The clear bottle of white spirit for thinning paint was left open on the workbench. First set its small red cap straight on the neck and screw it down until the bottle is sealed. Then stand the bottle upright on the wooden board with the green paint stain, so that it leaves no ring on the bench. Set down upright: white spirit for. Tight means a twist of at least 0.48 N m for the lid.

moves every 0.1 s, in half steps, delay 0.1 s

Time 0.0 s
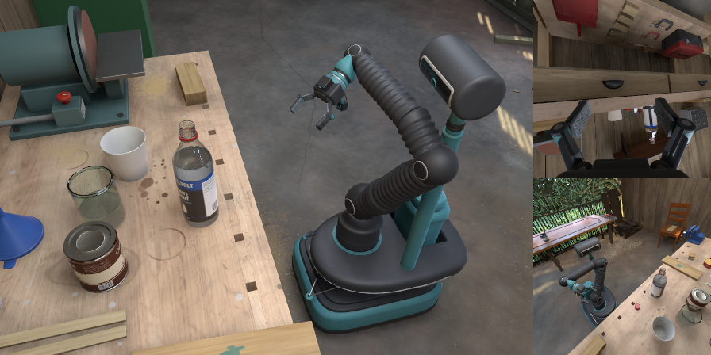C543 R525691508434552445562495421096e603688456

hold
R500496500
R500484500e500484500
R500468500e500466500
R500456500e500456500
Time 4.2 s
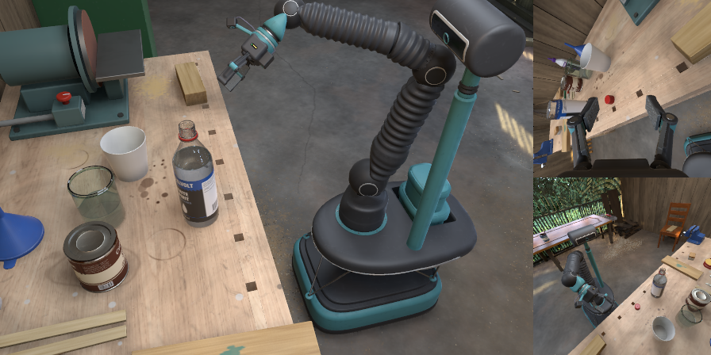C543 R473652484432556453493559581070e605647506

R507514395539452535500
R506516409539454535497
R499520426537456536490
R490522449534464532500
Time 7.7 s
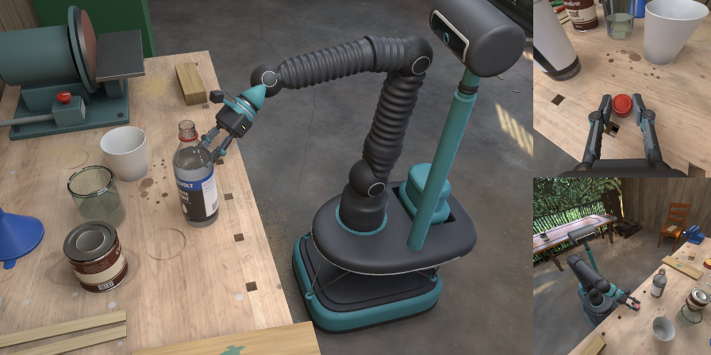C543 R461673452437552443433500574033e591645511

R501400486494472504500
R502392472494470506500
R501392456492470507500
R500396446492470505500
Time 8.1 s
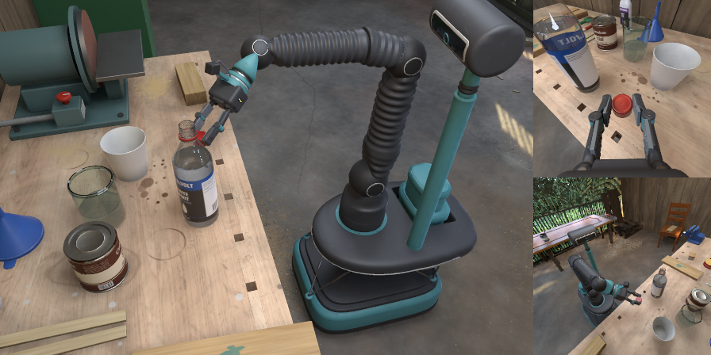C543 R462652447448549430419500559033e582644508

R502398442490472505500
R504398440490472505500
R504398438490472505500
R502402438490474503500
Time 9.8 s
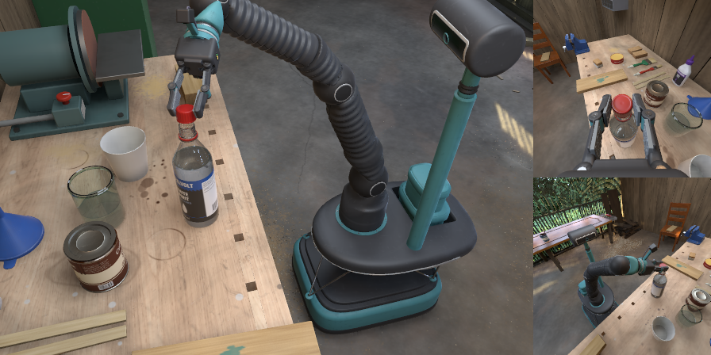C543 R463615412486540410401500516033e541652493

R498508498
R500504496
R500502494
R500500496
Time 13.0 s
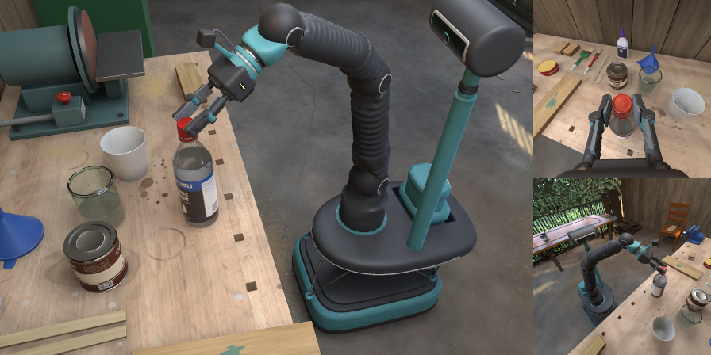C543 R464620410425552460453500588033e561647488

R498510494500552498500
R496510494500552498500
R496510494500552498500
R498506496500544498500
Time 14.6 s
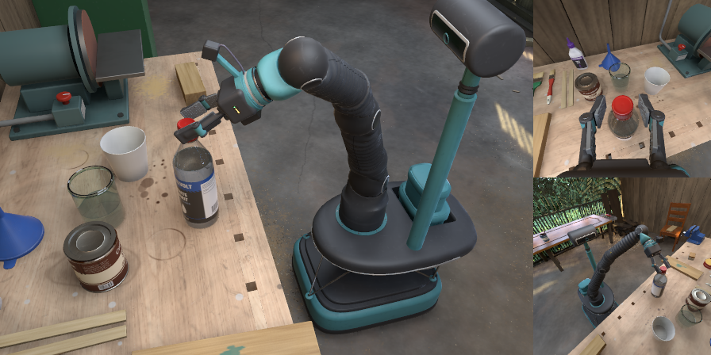C543 R463620409414551499499500600052e555653473

R500500502499472508500
R498500500499462510500
R496504498495442514500
R498502502491432519500
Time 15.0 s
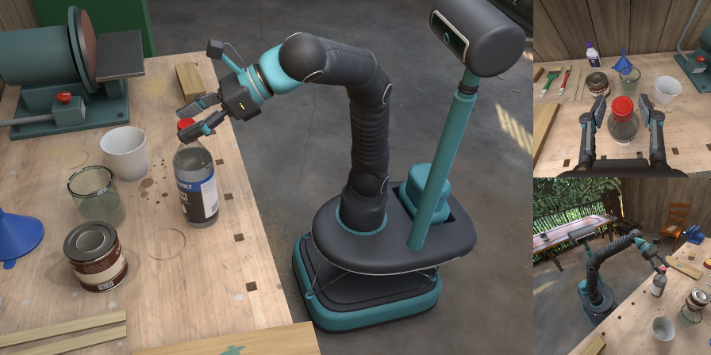C543 R463621409413544477474499597053e564646490

R500500502491440517500
R500498500491450513500
R498500498493456509500
R496500500493458509500
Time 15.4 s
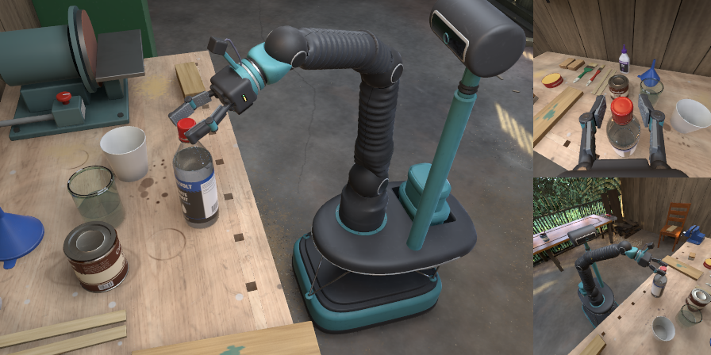C543 R463621409426533441438500578052e570644501

R498500498493460509500
R500498498490458507500
R500498496490458507500
R500500496490456507500
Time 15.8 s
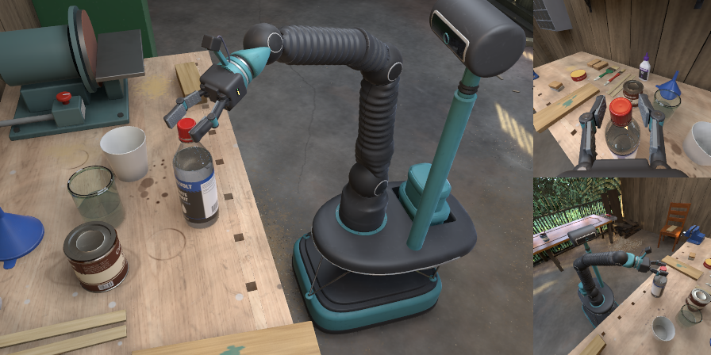C543 R462621409445526420418500557052e568645502

R502500494492442505500
R502498494496424500500
R502498498498420500500
R504500500498424500500
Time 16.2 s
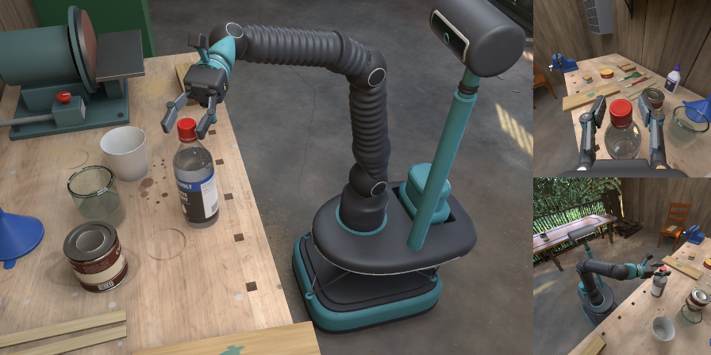C543 R462621408485521403401500516052e549649496

R504500500498434500500
R502504500500446500500
R504504502500462500460
R502504500500480500460
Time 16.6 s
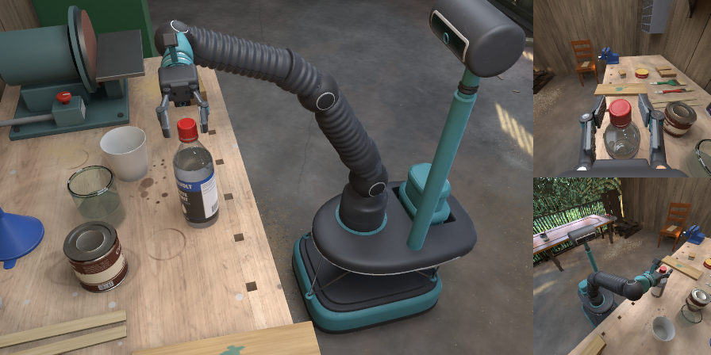C543 R463621408526521406404499474052e523662489

R502502498500494500460
R502500498
hold
R500500500502500498460
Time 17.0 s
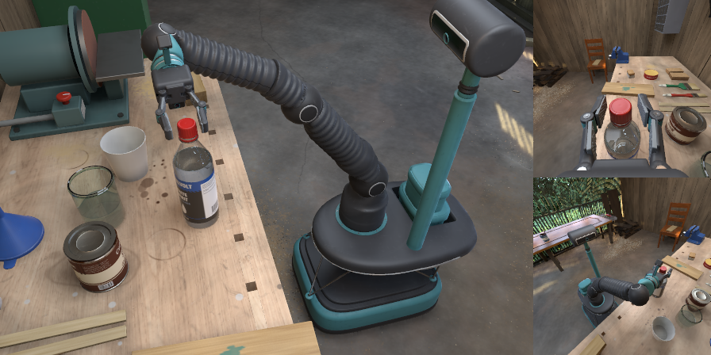C543 R463621408531521407405499469037e520664488

R500500500502500498490
R500500500500500500490
R500502500500500500490
R500506498500502500500
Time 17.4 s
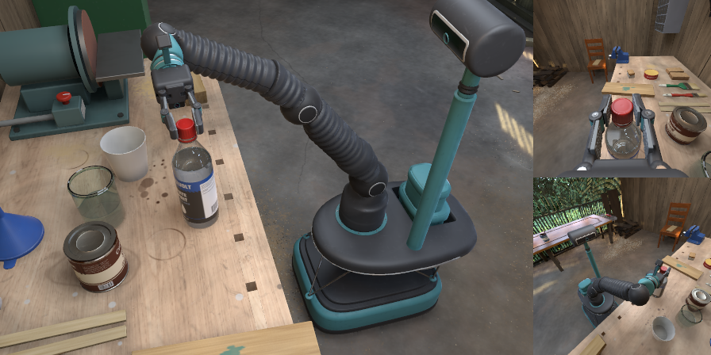C543 R463621408531521407405500469032e520664488

R498510498500508500500
R496510496502516498500
R492510495502530498500
R494512494502548498500
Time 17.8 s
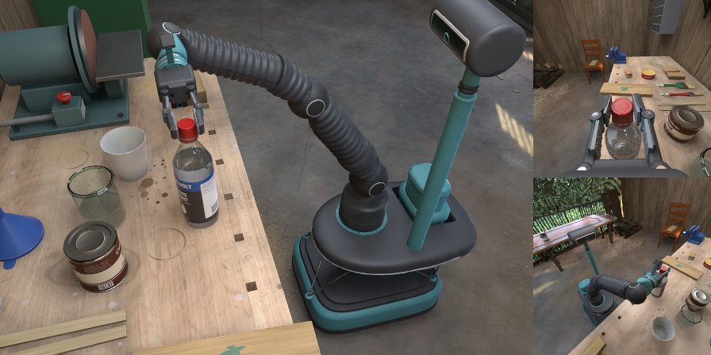C543 R463621408520521404402500479032e530657491

R494512496500560500500
R494512498500566500500
R492512499502568498500
R492514499502568498500
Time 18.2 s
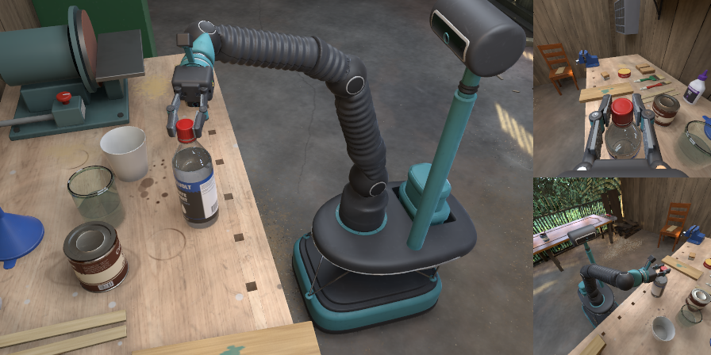C543 R462621408483520404402499517032e557646499

R492514501502564498500
R494514500500554498500
R494514498500544498500
R494514498502540498500
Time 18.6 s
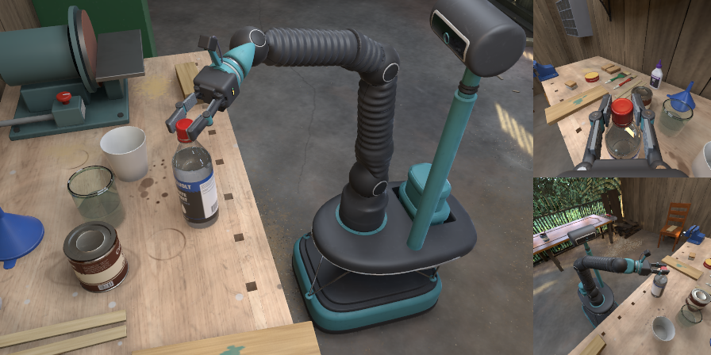C543 R462621409445520419417500556032e571644503

R494514498502538498500
R494514496500534498500
R494514496500532498500
R494514496500530498500
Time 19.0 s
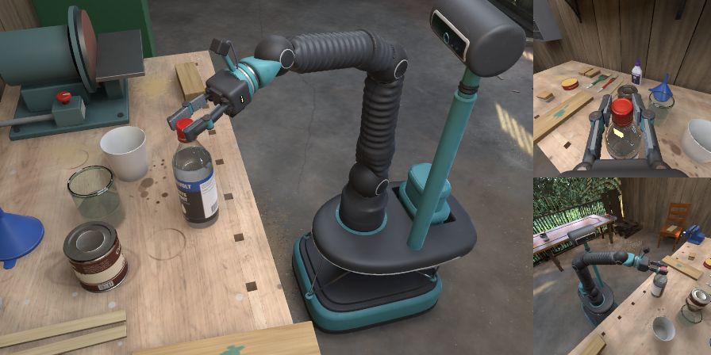C543 R462621409426520435434499575032e574644504

R494514496500532498500
R494514496500536496500
R494514496500538496500
R492514499500542498500
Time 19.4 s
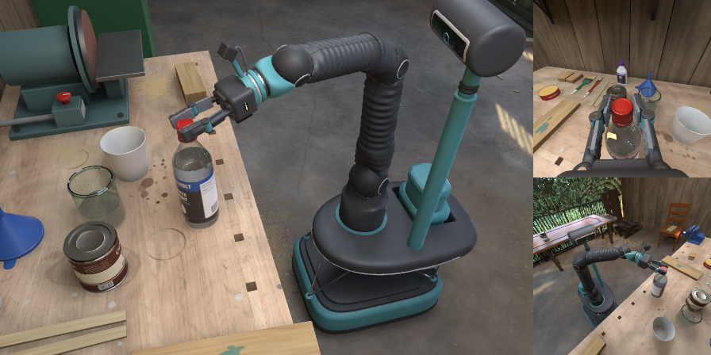C543 R462621409412520457456499590032e573644501

R492514499500552498500
R492514499500562498500
R494512498500566498500
R494512498498568498500
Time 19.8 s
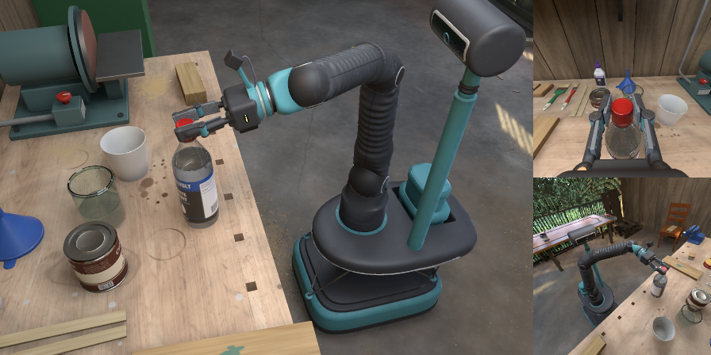C543 R462621409403521489489499599032e566647488

R494512498498568500500
R496510498498566500500
R498506500498554500500
R500504502498540500519
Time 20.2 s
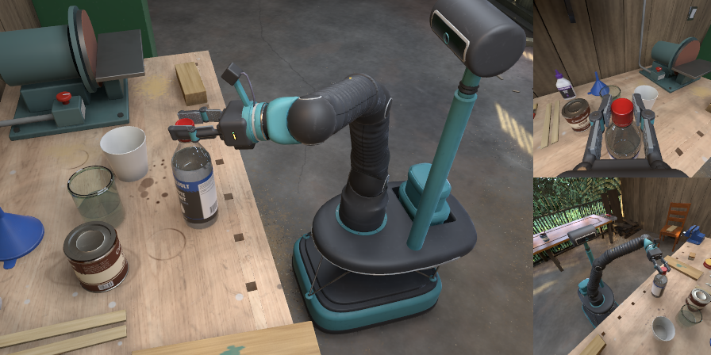C543 R461621410408521533534499594032e553658462

R500502502498522500500
hold
hold
R500500502
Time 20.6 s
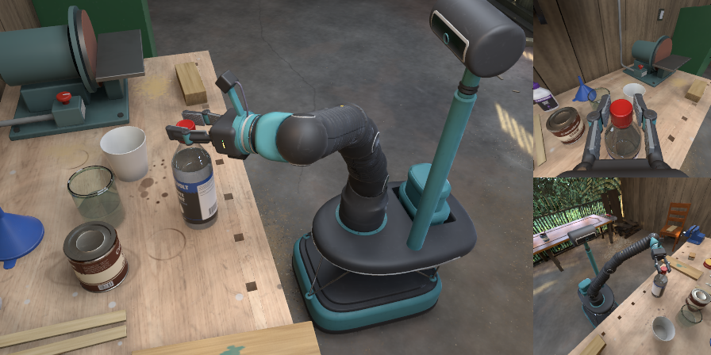C543 R461621410413521545546500589052e549664454

hold
hold
hold
R498500500500484500500
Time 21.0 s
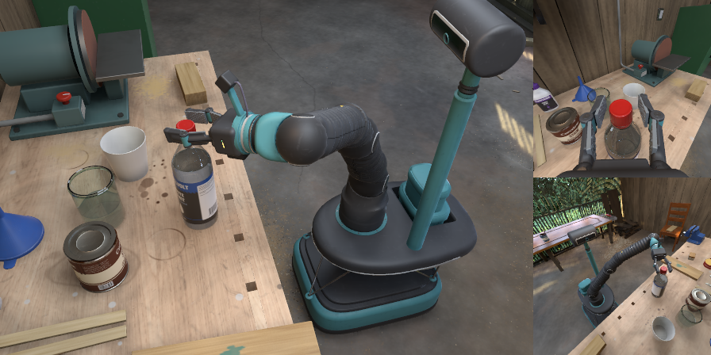C543 R461621410413521545546500589052e549664454

R498500500500466500500
R500496504500450500500
R498502496500438500500
R500500500500428500500
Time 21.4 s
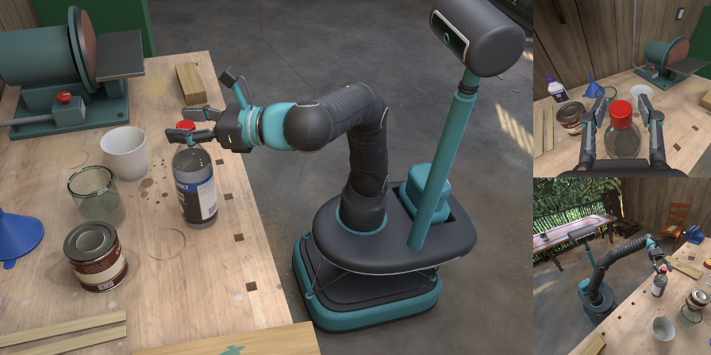C543 R461621409405520522522499598052e560650476

R502502498500418498500
R502500498500420498500
R504498500498436498500
R504498498498452500500
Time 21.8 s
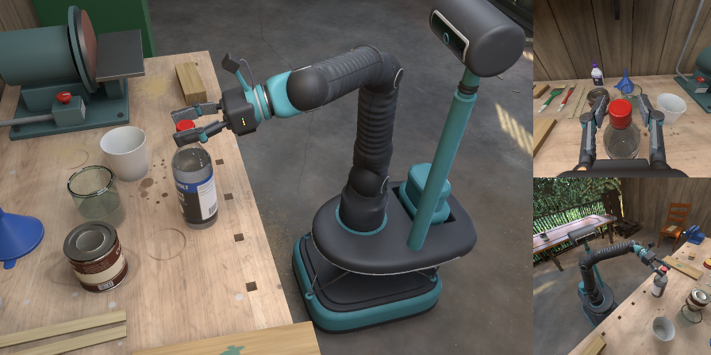C543 R461622409407521470469499595052e571645499

R502498498500460500500
R500500500500464500500
R500500500500466500500
R500500498500468500500
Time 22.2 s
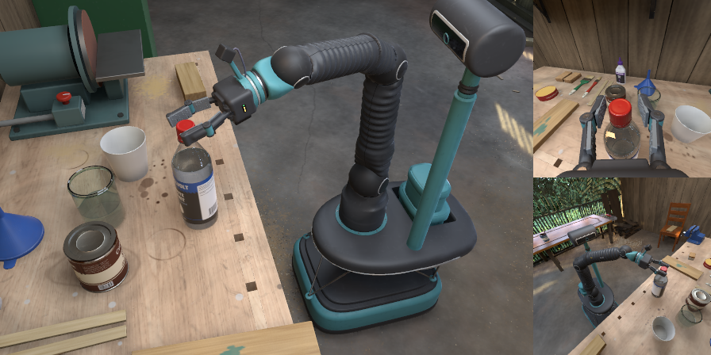C543 R461622409419521445444500583052e573644503

R500498500500468500500
R502498500500468500500
R502500498498466500500
R502500496498462500500
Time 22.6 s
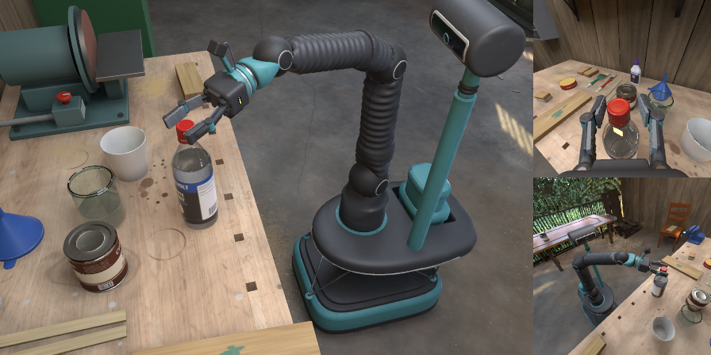C543 R461622409434521428427500568052e572644503

R502500496496460502500
R502498496496458502500
R504498498494454502500
R504500496492438503500
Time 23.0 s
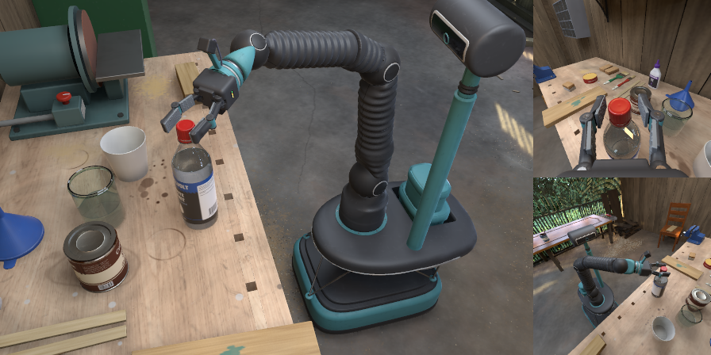C543 R461621408457519412410500544052e565645501

R504498496488424503500
R502498498486420501500
R506498500486424501500
R504500500490438499500
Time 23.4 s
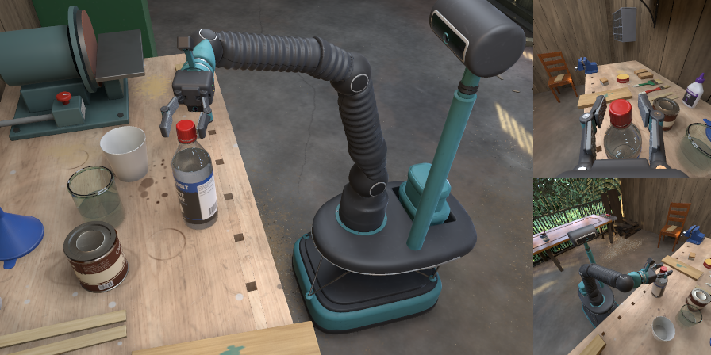C543 R462621408506511401400500494052e540652494

R502502502494454498460
R504502500498474500460
R502504498500490500460
hold
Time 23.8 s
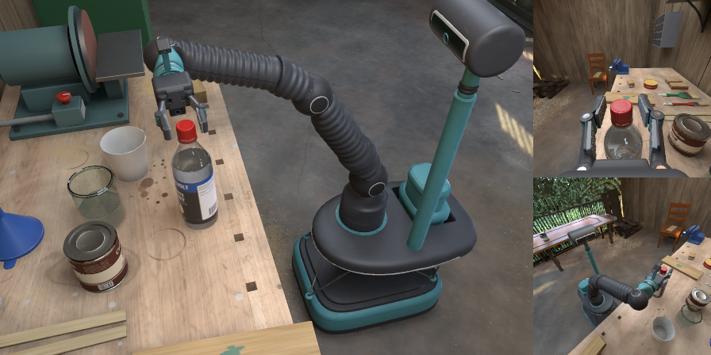C543 R463621408533507406406500467048e526660490

R498500500500500498460
R498500500500500500490
R500502498500500500490
R498512496500500500490
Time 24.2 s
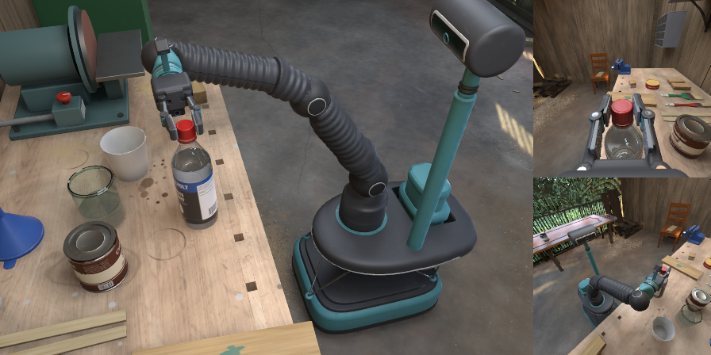C543 R463621408533507406406500467033e525660490

R494520494500506500500
R489526493500522498500
R487534491502538498500
R485536491502552500500
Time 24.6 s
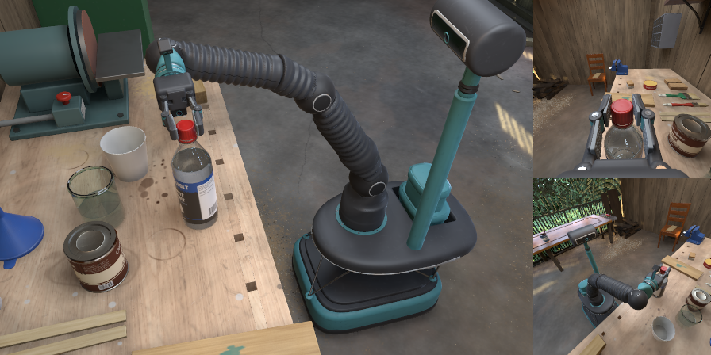C543 R463621408520505402402499480033e536654493

R485538489504558498500
R485540491506560498500
R485540491506560498500
R483542491506560496500
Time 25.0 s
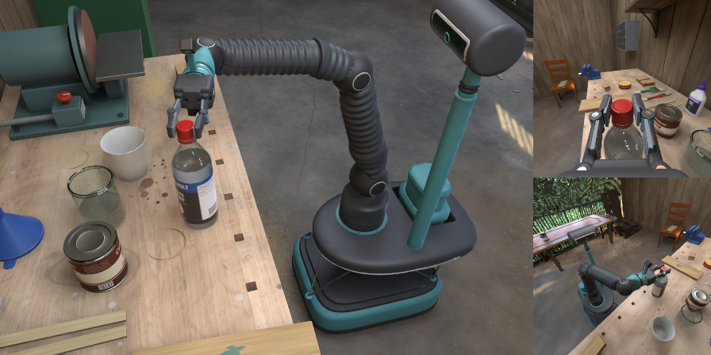C543 R463621408484504401401499516033e560646500

R483542491506560496500
R483544491506558494500
R484544495508556493500
R486542495506542494500
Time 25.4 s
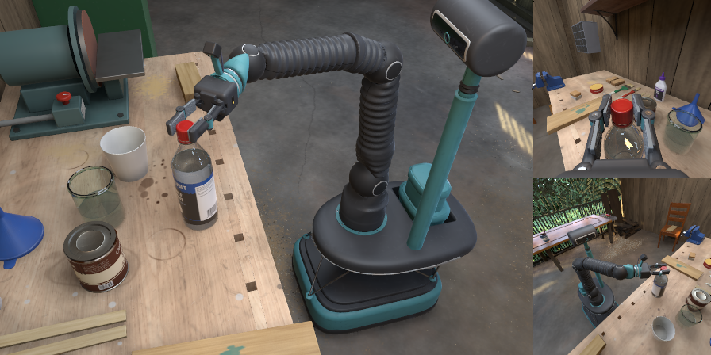C543 R462622407443504418418500557033e574644505

R488540497506528496500
R488540497506520496500
R490540497506518494500
R492540495506516494500
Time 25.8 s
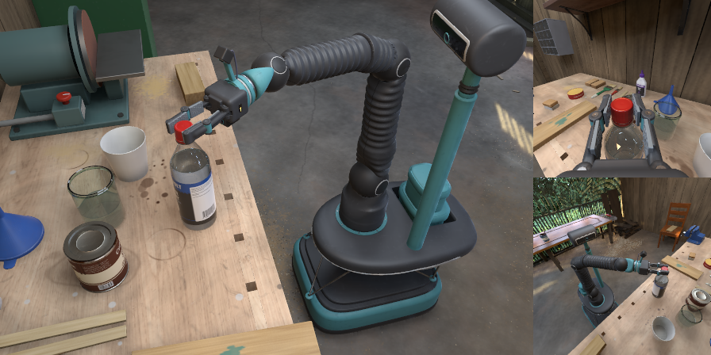C543 R461622408430504429429500570032e576644506

R492540495506514494500
R494540494504514494500
R493540492504514494500
R491542493506514494500
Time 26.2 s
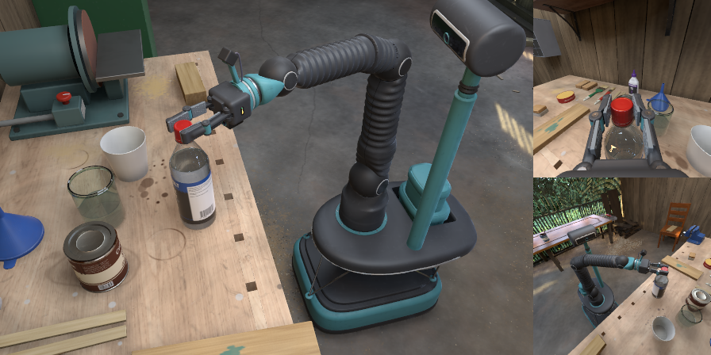C543 R461622408424504435435500576032e576644506

R491542493506516494500
R491542491503516492500
R489542491503518492500
R487542491503520492500
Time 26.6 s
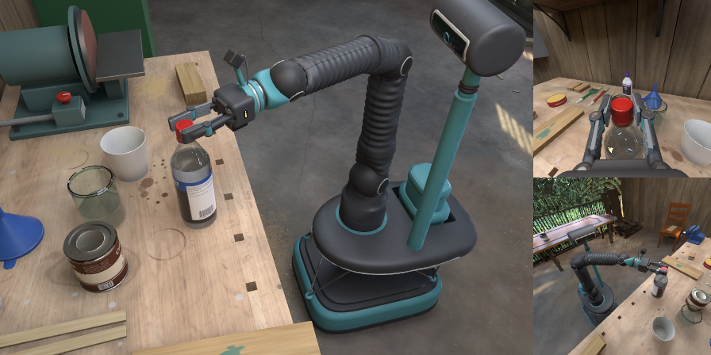C543 R462622408418504443443500582032e576644506

R487542489504524494500
R485544489503538492500
R483544491503552492500
R483544493504560494500
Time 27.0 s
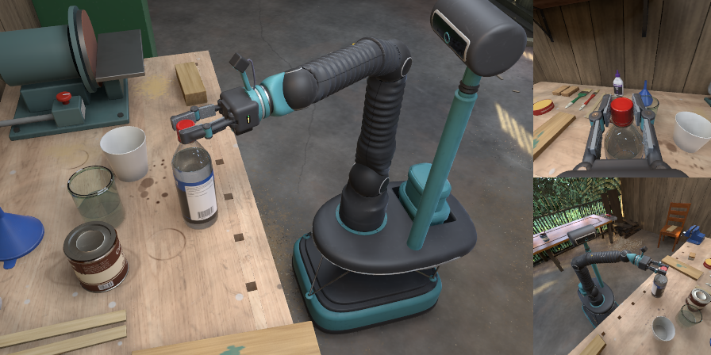C543 R462622408408504461461500592033e573644501

R486542495502560494500
R488542497502556494500
R490542497501548492500
R492540497501530492500
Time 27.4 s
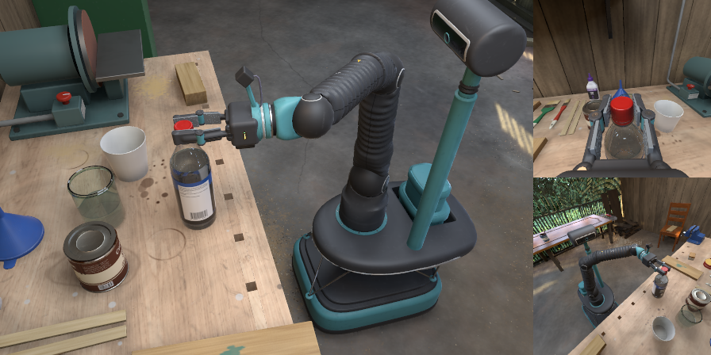C543 R460623409400504502502501600033e566647487

R493540492
R495540490
hold
hold
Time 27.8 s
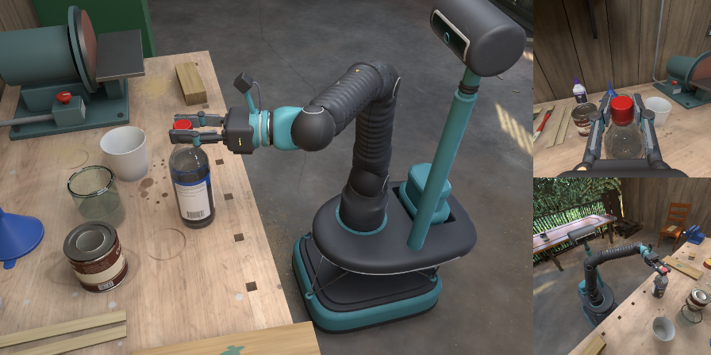C543 R460623409400504507507501600032e565647485

R496532494502502494500
R498522496502502496500
R498510498500502498500
R500500500
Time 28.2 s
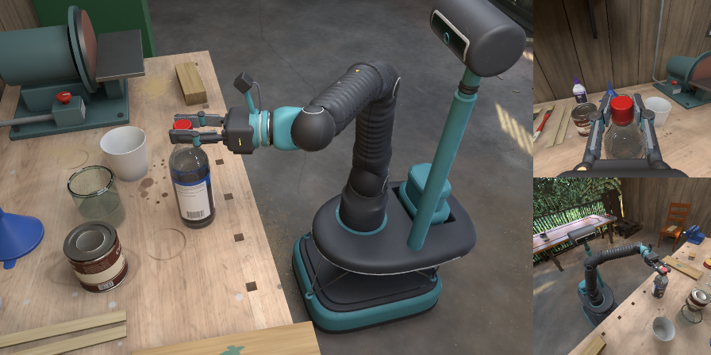C543 R460623409400504507507500600032e565647485

R500484500502498500500
R500464500500490500500
R505440492498480502500
R512428471500470502500
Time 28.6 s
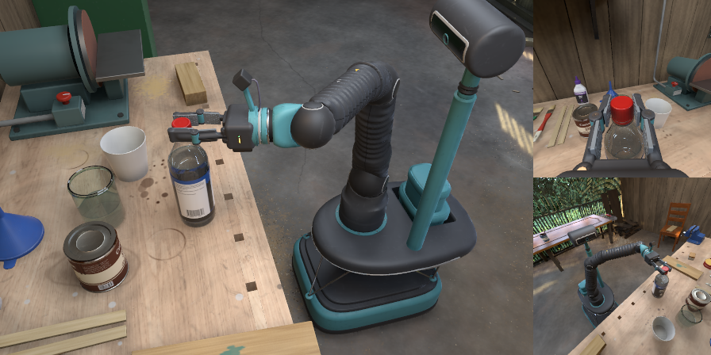C543 R460618409400504503503500600032e565647486

R522442440500464500500
R530470412500460500500
R535496393500460502500
R537504391500462502500
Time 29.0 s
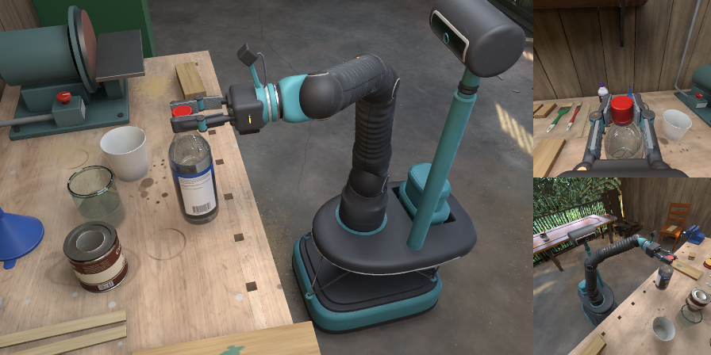C543 R465609394403505477477500597032e564648483

R537506391500462502500
R537504391500460500500
R537504391498460500500
R537504393498462500500
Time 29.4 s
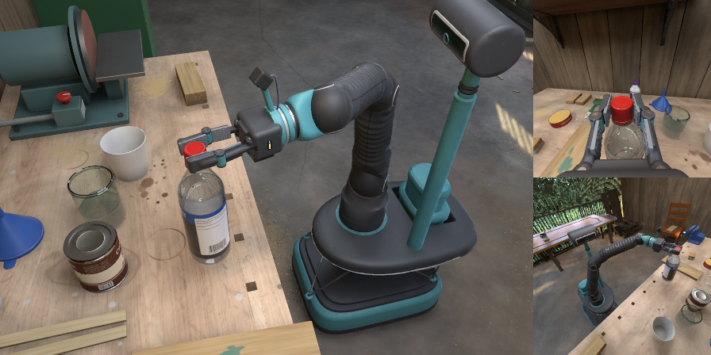C543 R473610371412505452452500588032e562650476

R539506393500462502500
R539506393500462502500
R535504397500462502500
R532504406500466500500
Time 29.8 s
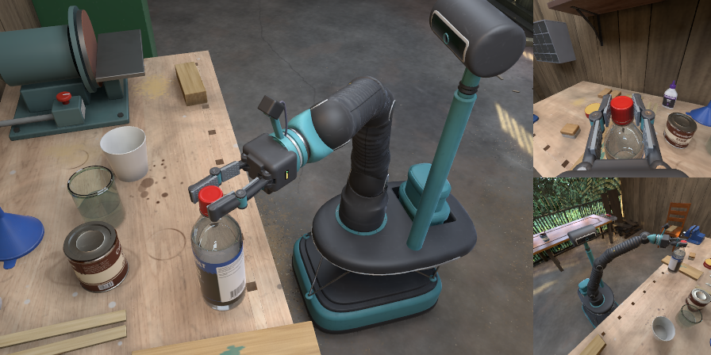C543 R481611348428504430430500572032e558655464

R528504418498470500500
R527504430498474500500
R520502444498478502500
R517500457500484502500
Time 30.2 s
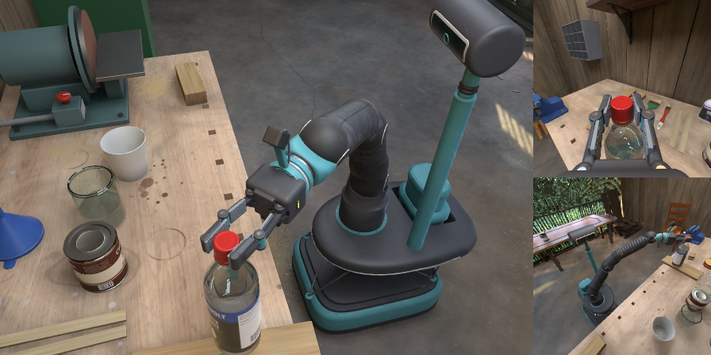C543 R487613330445504416416500555032e553663453

R510500473500490500500
hold
R500496500
hold
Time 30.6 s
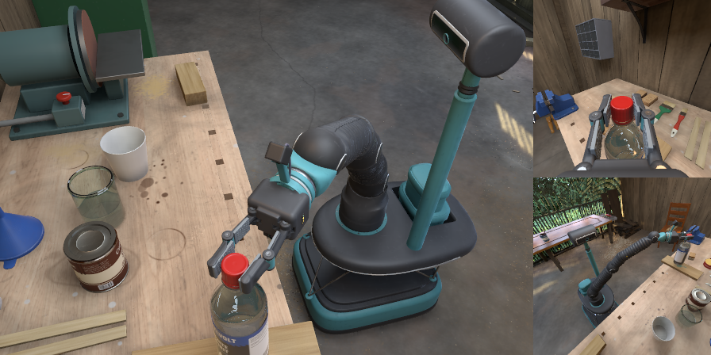C543 R488613327449504414414500551032e551667448

hold
hold
R500508500
R500520498
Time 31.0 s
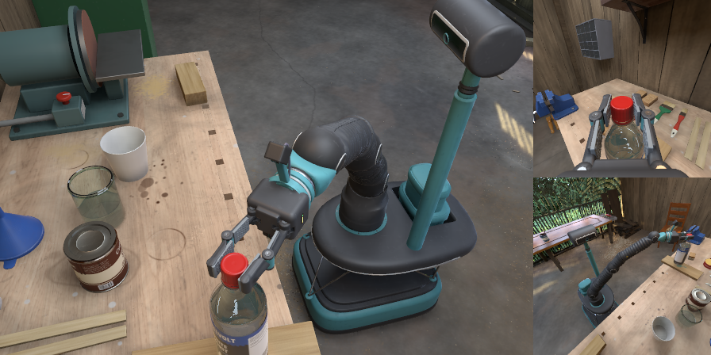C543 R488613327449504414414500551032e551667448

R502522500
R502516502
hold
R500502502
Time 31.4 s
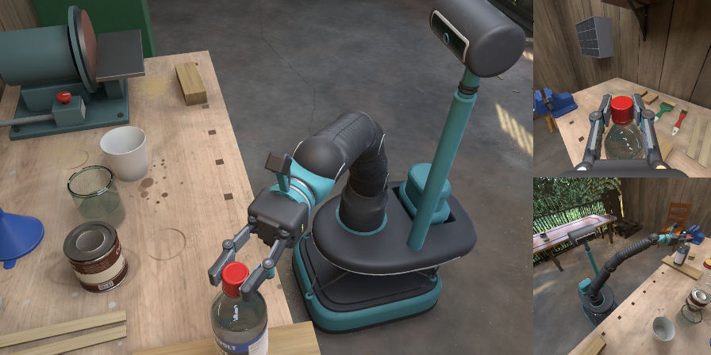C543 R488617326449504414414500551032e553663452

hold
hold
hold
R500502500500500500530
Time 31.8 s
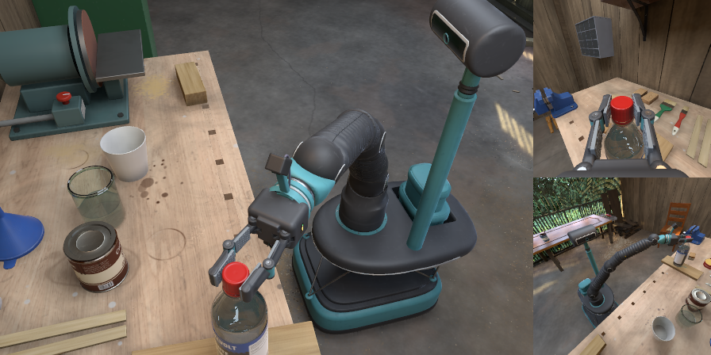C543 R488617327449504414414500551032e553663453

hold
hold
hold
hold
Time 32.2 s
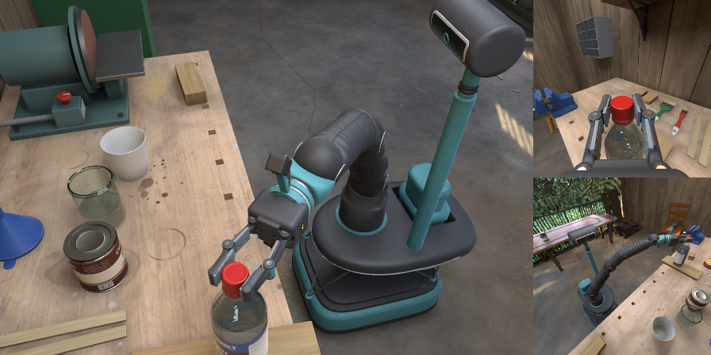C543 R488618326449504414414500551047e553663453

hold
hold
hold
hold
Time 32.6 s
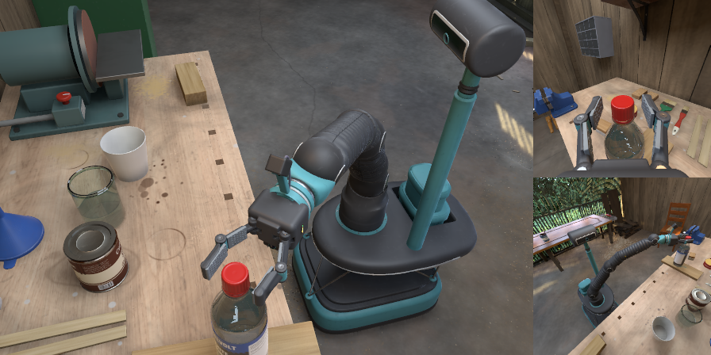C543 R488618326449504414414500551063e553663453

hold
R514494525500500500505
R530488552500500500513
R543476575
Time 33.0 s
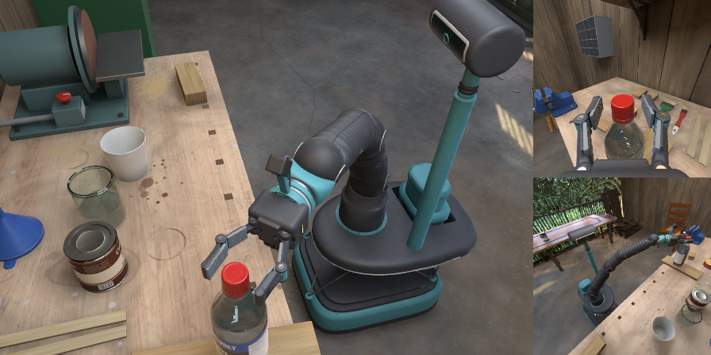C543 R490617329449504414414500551063e557658460

R543482573502500500517
R541482569
R534486556
R518494533
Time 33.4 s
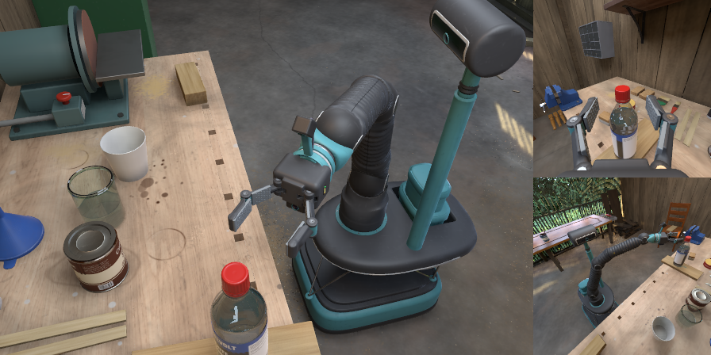C543 R499613344449503414414500551080e565650477

hold
hold
R500498500
hold
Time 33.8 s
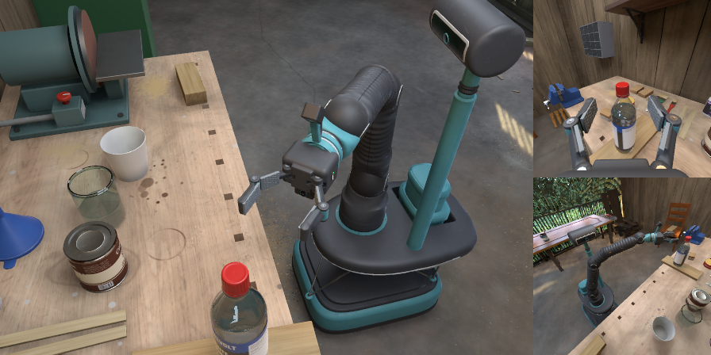C543 R500613347449504414414500551080e565649478

hold
hold
hold
hold
